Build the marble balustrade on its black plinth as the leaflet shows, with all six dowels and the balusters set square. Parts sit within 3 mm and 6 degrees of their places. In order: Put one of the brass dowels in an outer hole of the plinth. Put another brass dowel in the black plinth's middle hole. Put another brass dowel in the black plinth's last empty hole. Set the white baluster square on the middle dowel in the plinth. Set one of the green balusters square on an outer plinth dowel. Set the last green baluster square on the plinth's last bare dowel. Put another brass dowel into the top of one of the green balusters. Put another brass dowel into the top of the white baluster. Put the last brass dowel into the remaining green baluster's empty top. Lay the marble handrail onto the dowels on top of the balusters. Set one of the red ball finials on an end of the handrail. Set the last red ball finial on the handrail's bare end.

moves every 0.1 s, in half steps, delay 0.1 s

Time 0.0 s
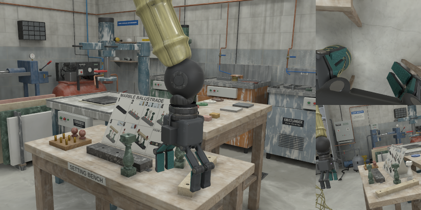C510 R512571407501600499559499419112e455408423

hold
B501500505
B504500518
R500500503 B509500535
R501500507 B512501550
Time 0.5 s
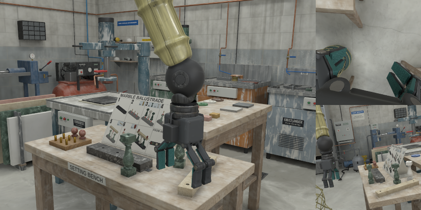C510 R514570418501600500564499423112e457408431

R502500509 B514501560
B516501564
B516501564
R498500501 B515501559
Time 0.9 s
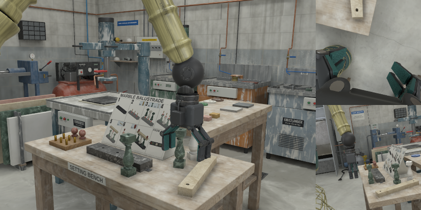C510 R518571459501600500577499436112e460408461

B512501548
B509500534
R497498495 B504500517
R499496494
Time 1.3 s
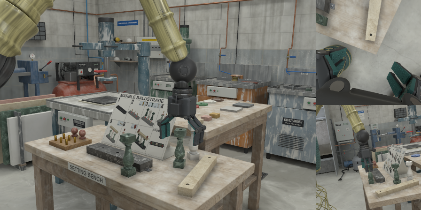C510 R517571482501600499583499445112e459408477

R501498493
hold
hold
hold
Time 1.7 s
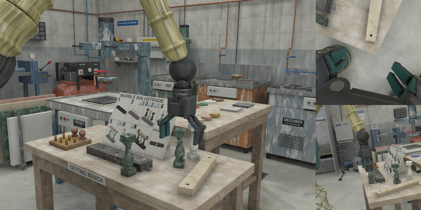C510 R517571481501600500583499445112e459408477

hold
R484486518500502500460
R467470539500502500460
R451456557500504500460
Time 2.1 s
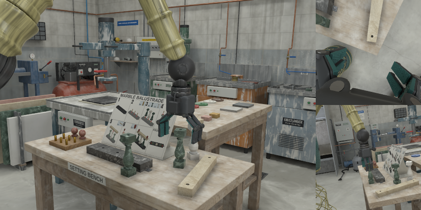C510 R513567487501600500583499444086e454406479

R441450563500504500461
R440448568500504500500e406476539
R442448567501506502500e403478538
R441448570501506502500
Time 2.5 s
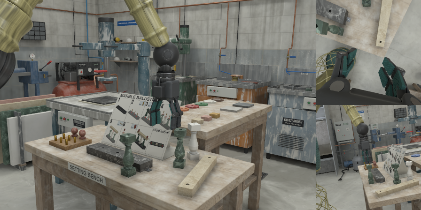C510 R502557499501600500581499441072e434401487

R440448568501504502500
R440448568501504502500
R443452564501506502500
R454460553e426496515
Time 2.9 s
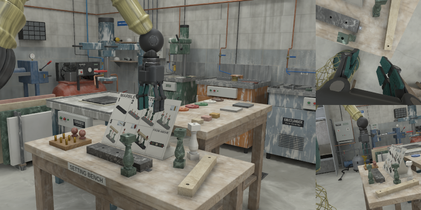C510 R489546514501600500578499438060e413398492

R467472539501502502500
R483486521
hold
R502500499
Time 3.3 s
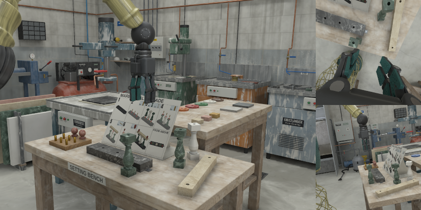C510 R484542519500600500577500437060e406397493

hold
hold
hold
R500498500
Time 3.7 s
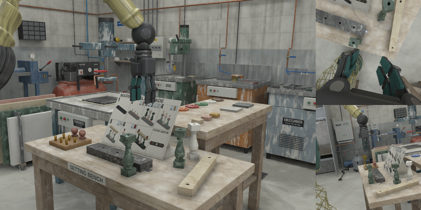C510 R484542519500600500578500437060e406397493

R501498502
hold
R498500501
hold
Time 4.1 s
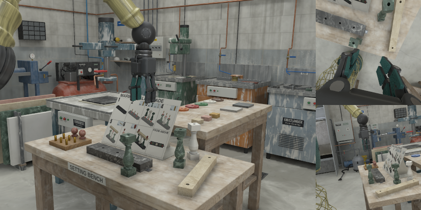C510 R484542519500600500578500437060e406397493

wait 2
R495502504498500501500
R487508510497500503500e504504505
R479516516496498506500e512504503
R470524522494496507500e517506508
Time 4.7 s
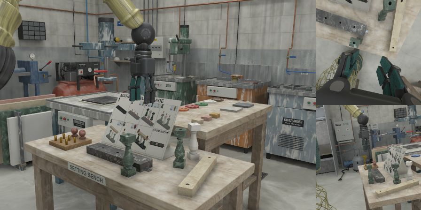C510 R482543521498600499578500437060e407398494

R462528528491496510500e520510511
R454532534490496511500e525512511
R444536538490494511500e528514514
R437538541489494514500e531516515
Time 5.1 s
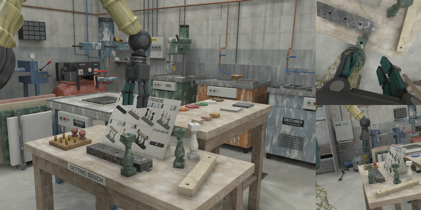C510 R473550527491599492580502440060e411401497

R430540544487494515500e536520517
R423540547484492514500e539522518
R416538548483492512500e543524518
R413534550485492511500e545526517
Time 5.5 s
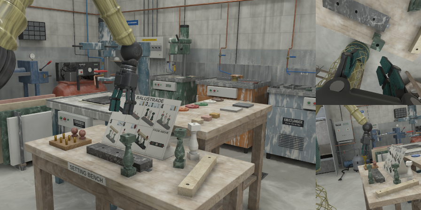C510 R458559537483596480583503444060e419406502

R407530552484490509500e547530518
R405526553485490506500e549532518
R403520554487490506500e550534519
R402514556488492503500e550536519
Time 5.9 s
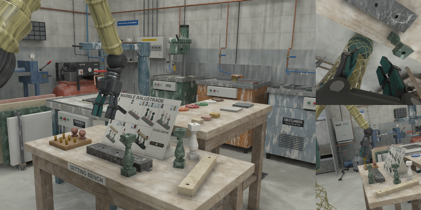C510 R435566550480592466587500451060e428413506

R403508558491492500500e553540520
R407506556495490498500e553546520
R411506557498490495500e554550522
R416506557499492494500e552558528
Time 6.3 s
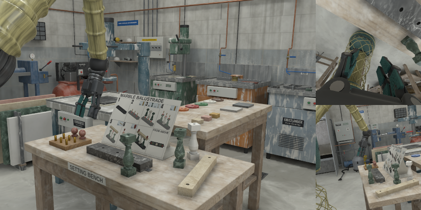C510 R414568563486590459590495457060e438422512

R423506558503494492500e551564530
R430506559507494490500e548566529
R437504561510496489500e543568529
R443500560513500490500e540568526
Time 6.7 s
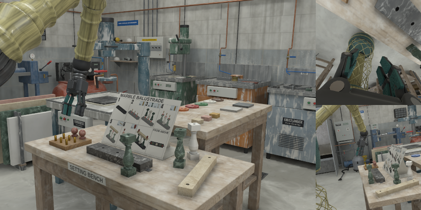C510 R400568574493592462592490461060e447436518

R446498561516502491500e537566523
R454492564518506492500e533564520
R462488563519508494500e531560517
R468484560520510496500e530558513
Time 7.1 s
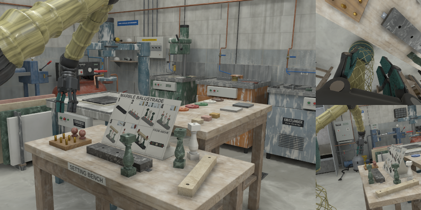C510 R389567589499596473590489457060e454450523

R474482560520512496500e526554510
R479480555518514496500e524550509
R485480550519514498500e521546508
R490482546517514499500e518538505
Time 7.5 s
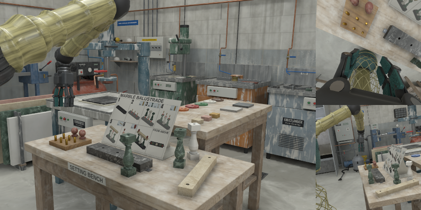C510 R383562601500599487585493447060e459462526

R494482540514514498500e515536504
R496484535513512499500e512530503
R496488526509508500500e510524502
R499490518506506499500e507516501
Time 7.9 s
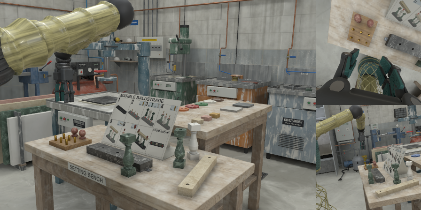C510 R382559610500600497579498439060e462468527

R501492513504506500500e504508500
Re504506500
hold
hold
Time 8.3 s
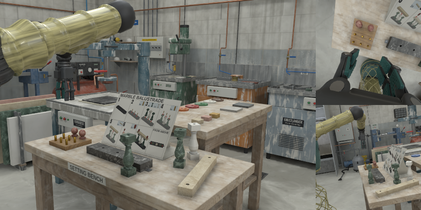C510 R382557612500600499577500436060e463470527

hold
hold
R500522504
R502548510502500499464e496526511
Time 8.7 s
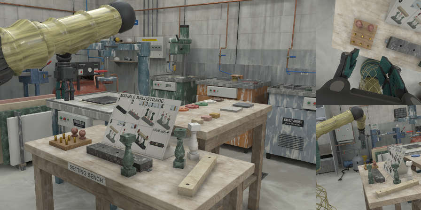C510 R382559612500600500577500437060e462471527

R504574514e496540515
R504586514500500500500e495548518
R503590512e495552518
R502592505e493556518
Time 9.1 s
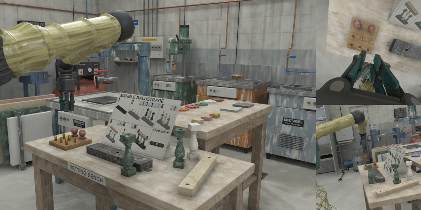C510 R383579616500600500577500437024e461481531

R502592504e492554517
R501588502e491550515
R500574500e492542512
R499556498e496530506
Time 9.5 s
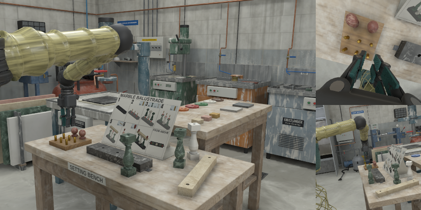C510 R383596616500600500577500437024e459492534

R500534500e494520507
R500520500e497512503
hold
hold
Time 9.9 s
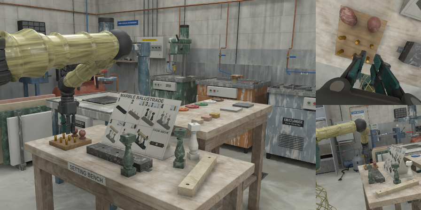C510 R383601616500600500577500437024e459495535

R500498500
hold
R500504500
R501526497
R500546496e494528507
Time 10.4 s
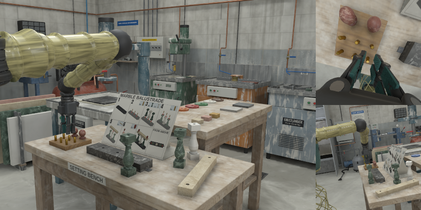C510 R383603616500600500577500437024e458496535

R500550496e494532507
R499542498e495526504
R499524498e495516504
R499508498500500500476e500504500
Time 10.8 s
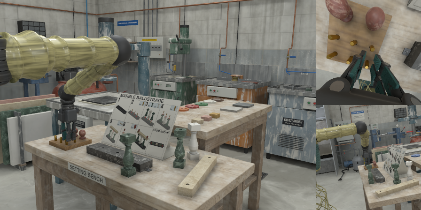C510 R383612615500600500577500437024e458501536

Re502504499
R500504500
hold
R500502500
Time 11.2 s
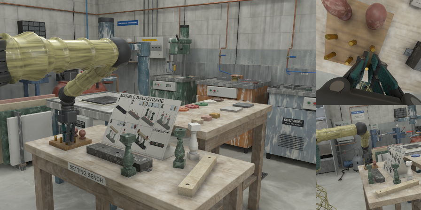C510 R383612615500600500577500437011e458502536

hold
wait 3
R500476500
R504450498
R522428490e528454479
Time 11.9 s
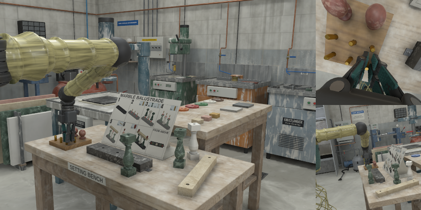C510 R383609615500600500577500437011e458498535

R544424481e545454467
R569430474e559454454
R582446468e564462448
R589462465e568472441
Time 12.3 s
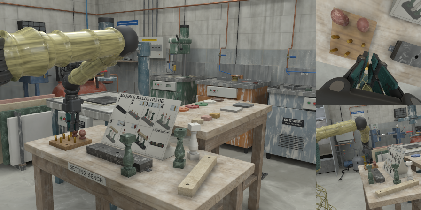C510 R395594611500600501577500437011e471488526

R595474462e565478440
R597488462e563486439
R597500462e560492438
R595514462e557500440
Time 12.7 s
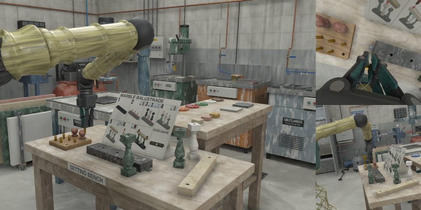C510 R415590603500600500577500437011e485485512

R589528463e549512448
R568542472e536520462
R546548484e522526480
R521538493
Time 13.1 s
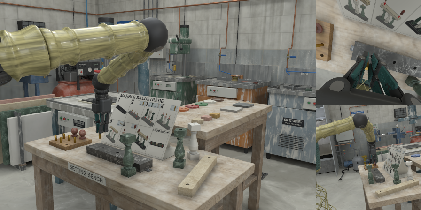C510 R433597596500600500577500437011e493489504

R504524498
hold
R497502499
hold
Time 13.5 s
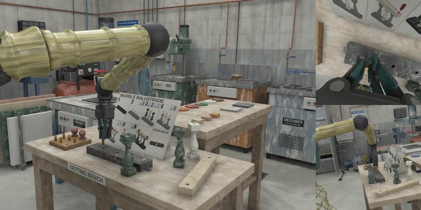C510 R434601595500600500577500437011e493490504

R500500500
hold
R500506500
R501514497
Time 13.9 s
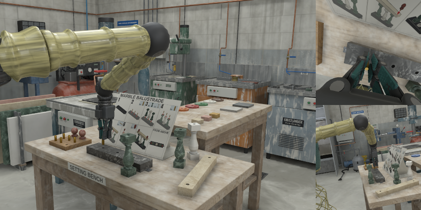C510 R434602595500600500577500437011e493491504

R501518497
R499516498
R499518498
R499520498e501518502
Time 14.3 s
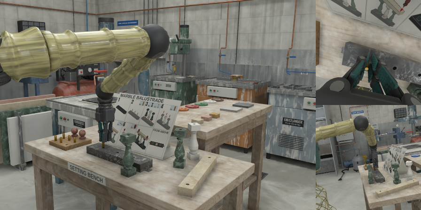C510 R434606595500600500577500437011e493492505

R500524500
R500534500
R500538500
R500538500
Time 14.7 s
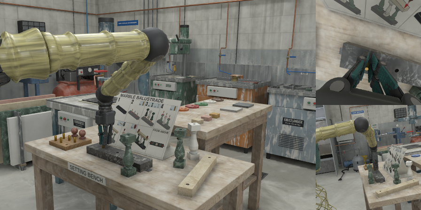C510 R434610595500600499577500437011e492495506

R500528500
hold
hold
R500508500
R500502500502500499511e503502497
